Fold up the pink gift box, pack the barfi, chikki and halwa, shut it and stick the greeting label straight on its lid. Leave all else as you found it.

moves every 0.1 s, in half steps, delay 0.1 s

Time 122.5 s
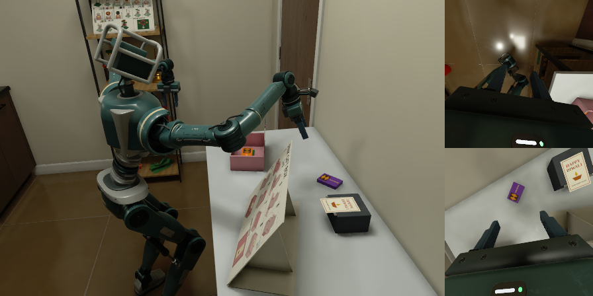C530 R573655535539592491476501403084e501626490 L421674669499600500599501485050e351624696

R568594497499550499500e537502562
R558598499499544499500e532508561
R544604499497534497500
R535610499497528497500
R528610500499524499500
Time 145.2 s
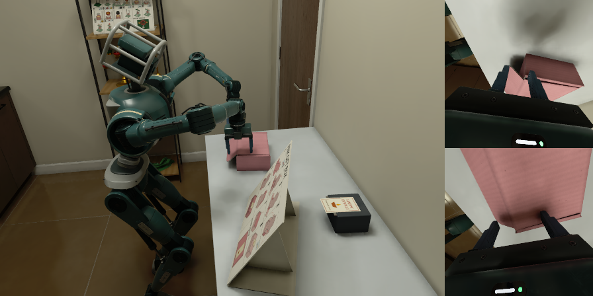C530 R507692571505600499600495493087e476620503 L502691620497591460600500493040e460624701

hold
hold
L506502500
hold
hold
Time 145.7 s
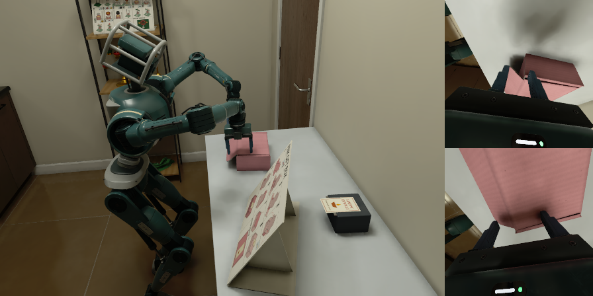C530 R507692571505600499600495493087e476620503 L502691620497591460600500493040e460624701

hold
R494514503501498513500
R493496504501496513496
R496480504503496508500
R499466504501498501491
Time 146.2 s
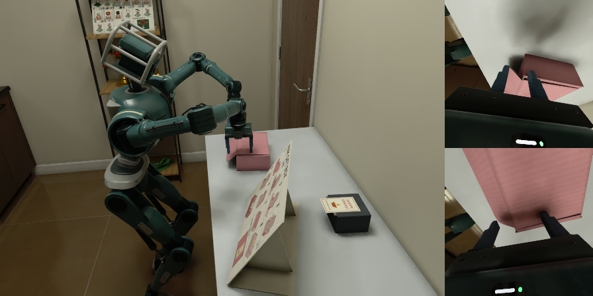C530 R507690572502600500600498494083e476619504 L502691620497591460600500493040e460624701

R504456501500498497500
R508454500499500496496e492472503
R510454499500500494500e490472501
R507460499500500494500
R504474499
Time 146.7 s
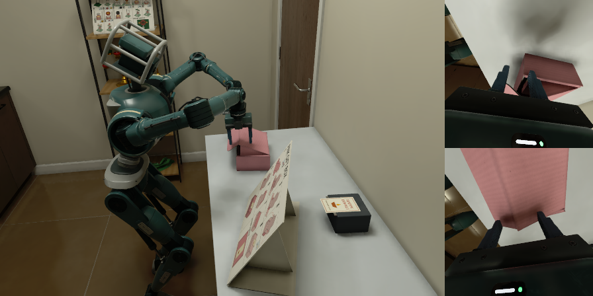C530 R509678572507600500600493495074e473613503 L502691620497591460600500493040e460624701

R503490500
hold
hold
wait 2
R497504506499500493503 L511492500500498500505
R496506513499500487505 L524484499500496500520
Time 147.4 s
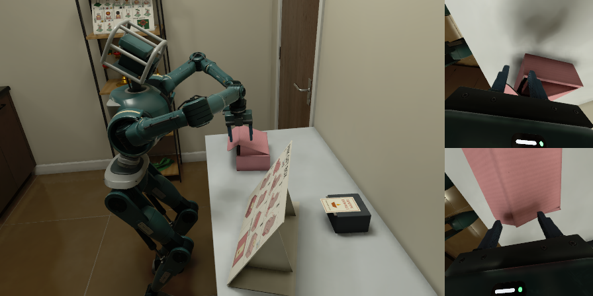C530 R509677572507600500600493495076e473612504 L503691620497591460600500493040e460624701

R494506514499500484500 L548486497
R494506514499500484503 L569494496500500500523
R494506514500500486500 L578500493
R494506514500500486503 L574506494
R494506514499500484500 L548512497
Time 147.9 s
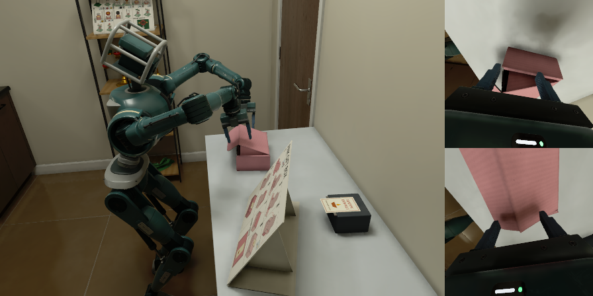C530 R507679575521598499598479495085e472610506 L519689619497591460600500494075e469625692

R493506516499502484500 L523518500
R493506516500500486500 L508518500
R494508514500500489500 L501516501
R501514507 L500510500
R508520503500500497503
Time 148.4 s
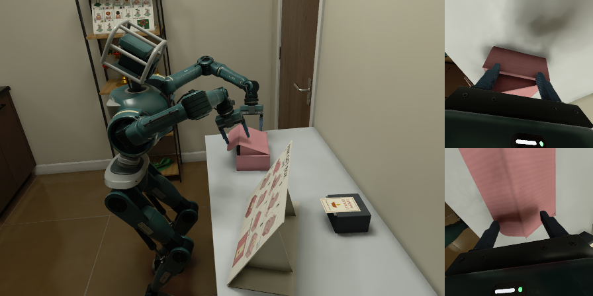C530 R506681579534594498594466495085e473608509 L524691619498591459600500494075e471627691

R516522499
R518520499
R523514497
R525506497e501502504
R525494497
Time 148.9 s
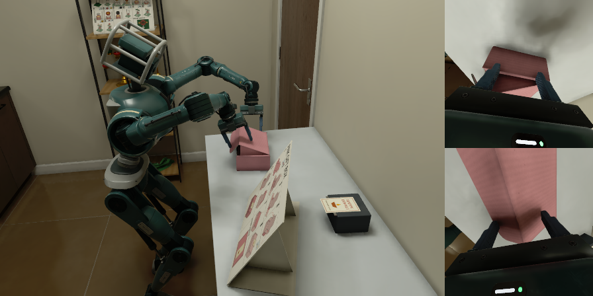C530 R510685579534594498594466495088e474611510 L524692619497591459600500494075e471627691

R523484497
R520484497
R518486499
R511490500
hold
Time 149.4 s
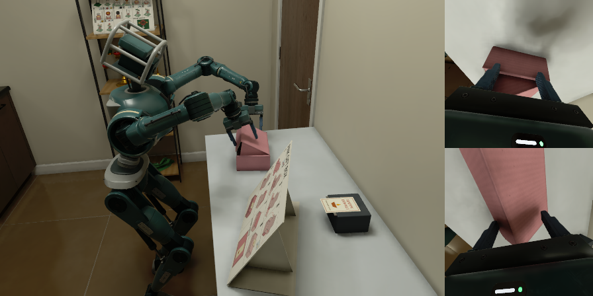C530 R515682579534594498594466495089e474610510 L524692619497591459600500494075e471627691

hold
hold
R500504500500500500480
R497506497500500500469
R500506497
R506504497500500500477
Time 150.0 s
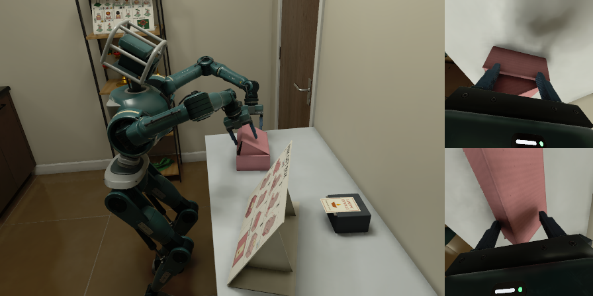C530 R515682578534594498594466495072e474610510 L524692619497591459600500494075e470627691

R507506499
R504510499
R501516499
R499522499500500500507
R499524499
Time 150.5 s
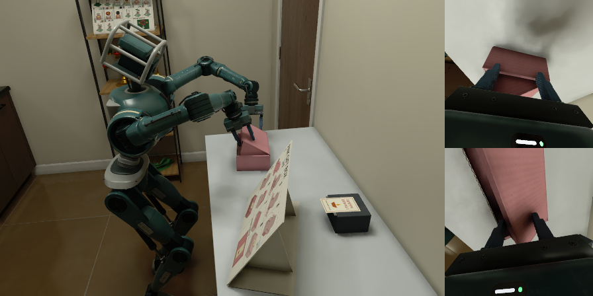C530 R515684578535594498594465495054e474611510 L524692619497591459600500494075e471627691

R500520500
R500512500
hold
hold
hold
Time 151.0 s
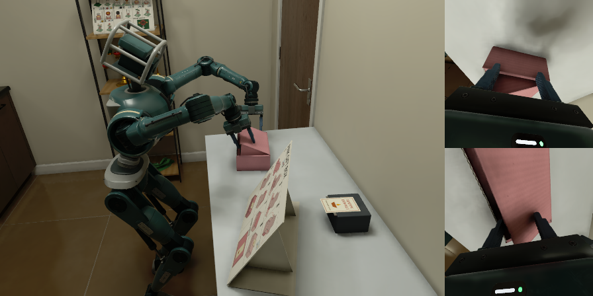C530 R515687578535594498594465495061e475612510 L524692619497591459600500494075e471627691

R497506500500500503497
R490510501500500506513
R482514501500500517500
R479514501501500530521
R482518501503500537500
R484524501504500538506
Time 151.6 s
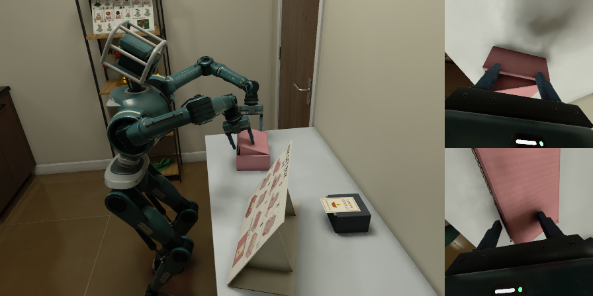C530 R511689578521598499598479495084e477616510 L524692619497591459600500494075e471627691

R489534500503500531500
R493540501501500524500
R494530500
hold
hold
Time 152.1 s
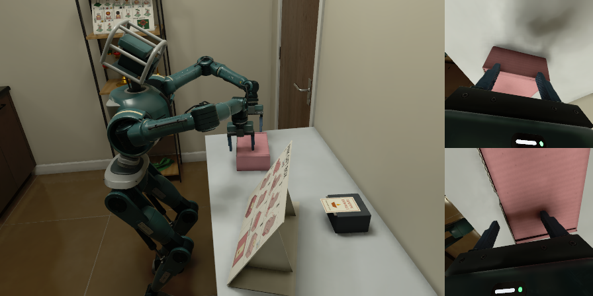C530 R509693579504600500600496494087e479621511 L524691619498591459600500494075e471627691

R493478507503498508497 L510468516497496494500e483482514
R492440514508498508482 L525436534492492486497
R496436521518498504500 L554446551483486475500
R494466523525498503478 L579484562477480469497
R499488524530496501500e494512469 L595508567472476463500
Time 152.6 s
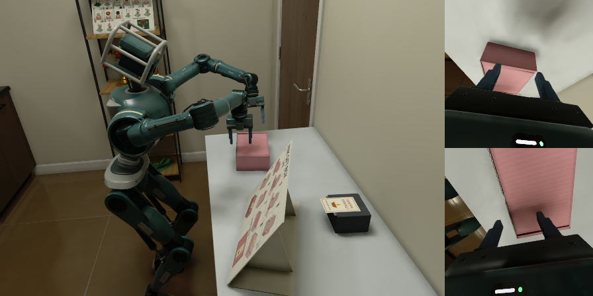C530 R508684581501600507600499495069e477618509 L530682625509588453599490500072e465626696

R500492528531496500480e494516469 L598510567470474459500
R497490531533496499500e496522470 L593506568469474458500
R494492531531498500480 L595506569469474458496
R497494531531498500500 L595508572470474459500
R497494531530496499479 L585508568476478465500
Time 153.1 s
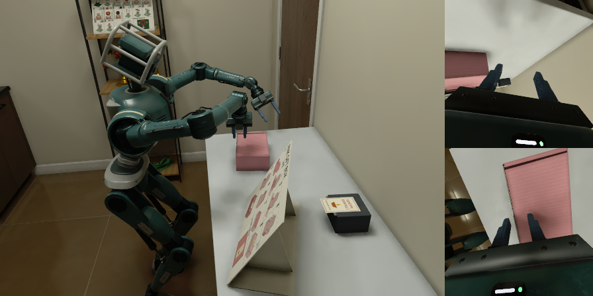C530 R507681590500593537600501498027e476625500 L558684645554557438584457533066e459643705

R497492531531496497500 L552506544484486479500
R496492533530496499483 L518502513494494492500
R496492530528498500500
R496492527524498499500
R497496517
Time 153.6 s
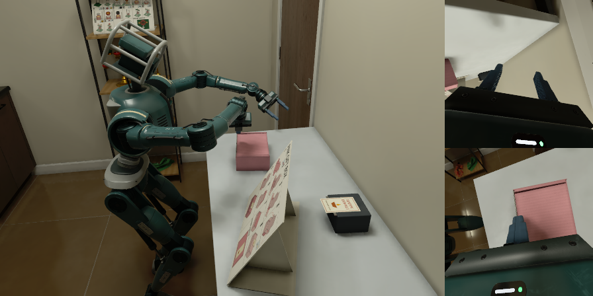C530 R506679598499580560600500501000e476632496 L568685652566543439574450544066e459649704

R500498506504500501500
R500500500501500501500
hold
hold
hold
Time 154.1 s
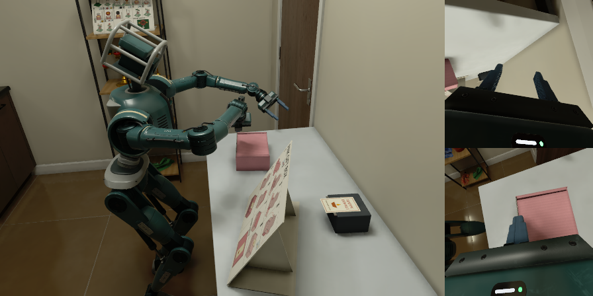C530 R506678600499577564600500502000e476634495 L568685652566543439574450544066e459649704

L497500500
R499500501
hold
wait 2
B500499499
B501496495
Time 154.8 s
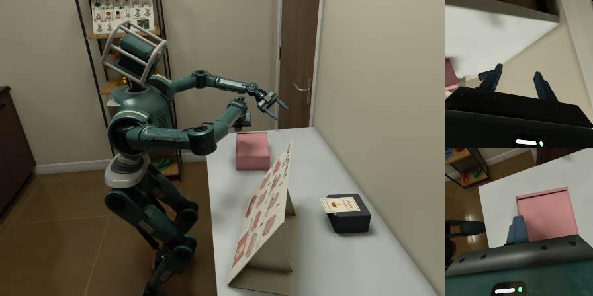C530 R506678600499577564600500501000e476634495 L568685652566543439574450544066e459649704

B502491490
B504486484
B505481478
B506478473
B506474469
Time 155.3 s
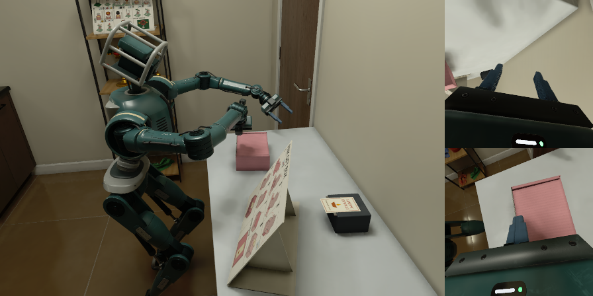C530 R508678587502577564600500496000e471634481 L572685636562543435577450540066e469649692

B507471466
B508468463
B508465459
B508464458
R499500499 B509463456
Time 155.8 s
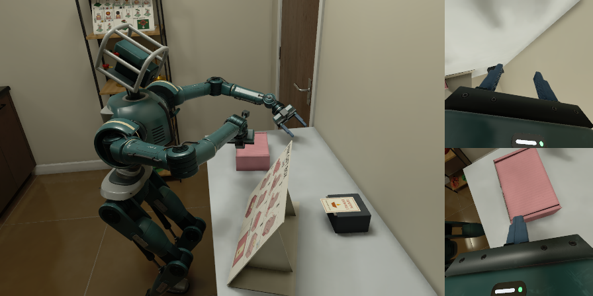C530 R509678554511577563598500482000e458634454 L580685593553543427582450529066e486649662

B509463456
L500500500 B509463456
B508464457
B508465459
B508466461
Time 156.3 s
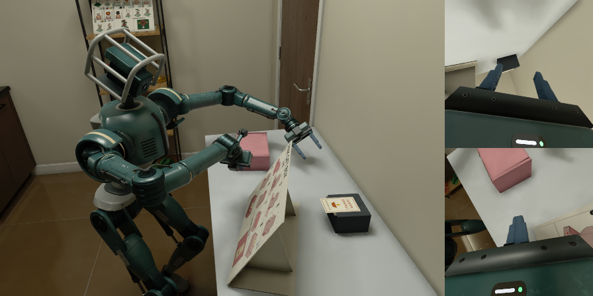C530 R506678518521577561594500467000e442634430 L582685546541543420585450516066e498649633

B507469464
B506473467
B506477472
L500500503 B505480476
B504484481
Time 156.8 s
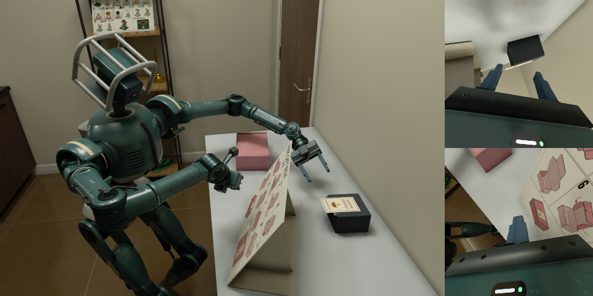C530 R498678486529576557589500454000e421634406 L577685503529543415586450504066e506649599

B503489487
B502493492
hold
hold
hold
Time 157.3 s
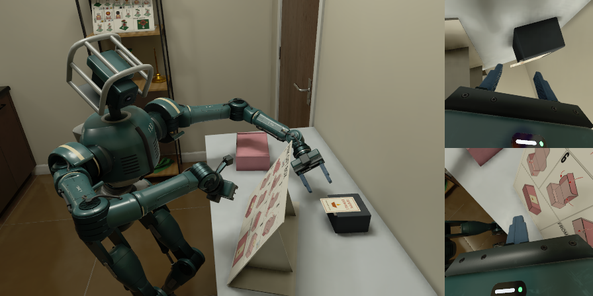C530 R495678478531576556587500451000e416634402 L575685492526544414587450501066e507649592

hold
hold
hold
hold
L503512472
L506522443
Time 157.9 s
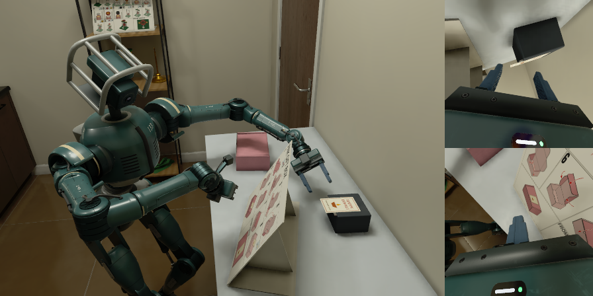C530 R495678478531577556587500451000e417634403 L575685492526543414586450501066e508650590

L507528428
L510524434500500500494
L520516446
L528506460500500500484
L518488476
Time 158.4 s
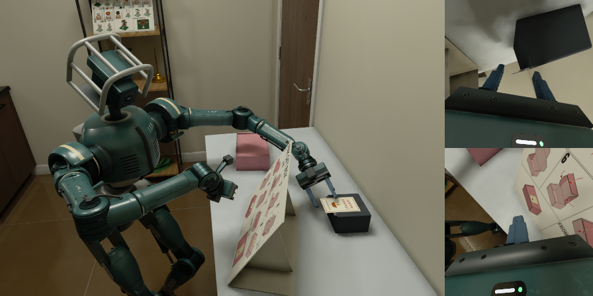C530 R495678478531577556587500451000e417634403 L579690475526543414587450501056e512654573

L503476492500498500479
L500470500
L500478500500500500479
L503482500
L504488501500500500478
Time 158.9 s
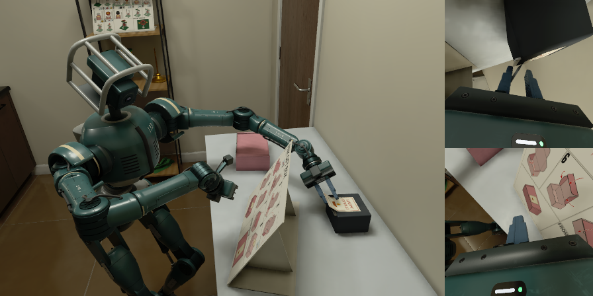C530 R495678478531577556587500451000e417634403 L580685473526543414587450501022e512651573

L497498500
L490506499
hold
L499500501
L503486500
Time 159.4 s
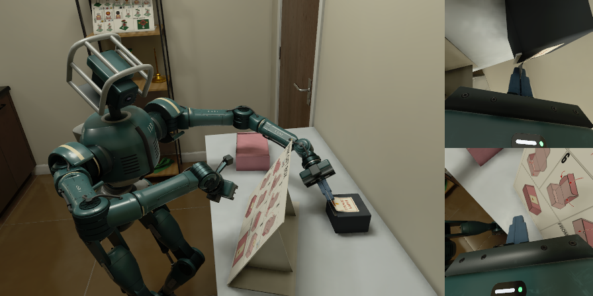C530 R495678478531577556587500451000e416634403 L579684473526543414586450501000e512651574

L506470500
L508450500
L508436500
L510422499
L508424500
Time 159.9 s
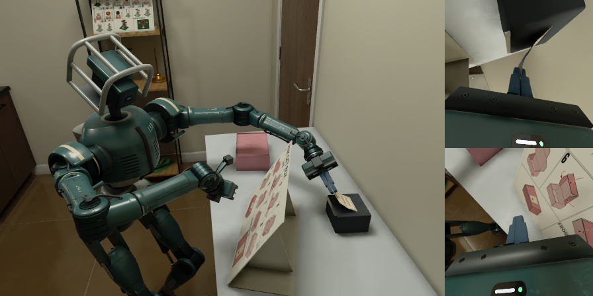C530 R495678478531577556587500451000e416634403 L581674473526543414586450501000e512646573

L506448500e499470496
L503480500e499486499
Le501492496
hold
hold
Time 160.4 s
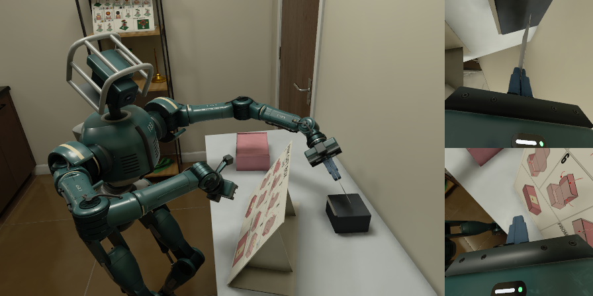C530 R495678478531577556587500451000e417634403 L582663473526544414587450501000e513639572

hold
hold
B499503505
B498509513
B497515522
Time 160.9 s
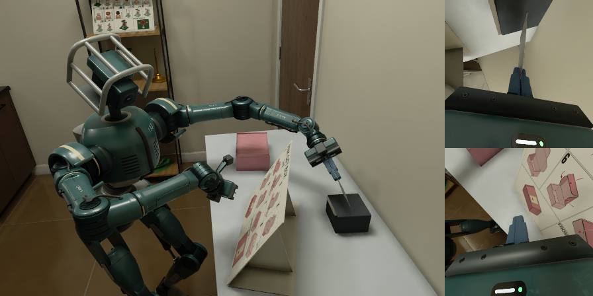C530 R496678480531576557588500452000e419634404 L583663476527544414586450502000e512639575

B496521531
B494525538
B493529544
B492531548
B491534552
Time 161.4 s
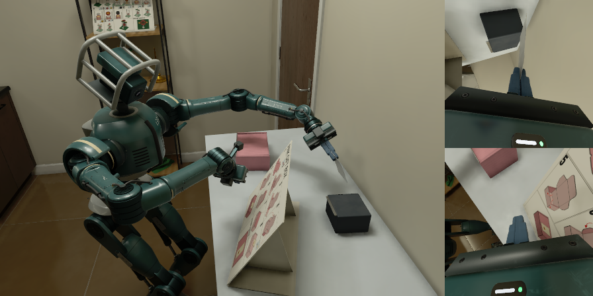C530 R504678503524577560593500463000e435634418 L591663509537544418586450512000e509639598

B491535553
B491534552
B492532550
B492530547
B493527542
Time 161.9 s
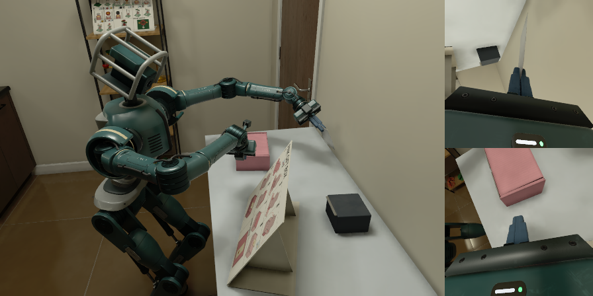C530 R510678543512577563598500481000e460634447 L594663567552544427582450528000e497639638

B495523535
B496518527
B497512518
B499506509
hold
